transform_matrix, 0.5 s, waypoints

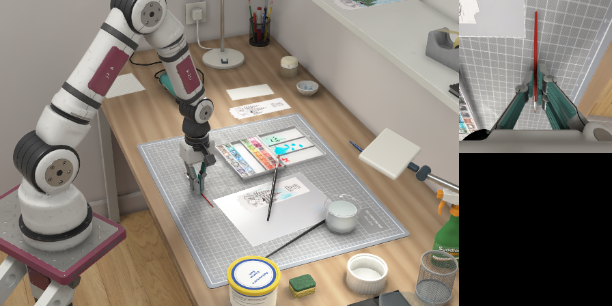R 719 -105 20, 0 1 -100, -90 44 0, 5. Camera -541 -1077 1174, 69 47 -55, 57 -82 0
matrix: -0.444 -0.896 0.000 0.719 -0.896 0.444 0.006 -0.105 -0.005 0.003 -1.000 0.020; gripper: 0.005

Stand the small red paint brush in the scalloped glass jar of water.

matrix: -0.430 -0.897 -0.099 0.733 -0.872 0.442 -0.212 -0.199 0.234 -0.005 -0.972 0.116; gripper: 0.000
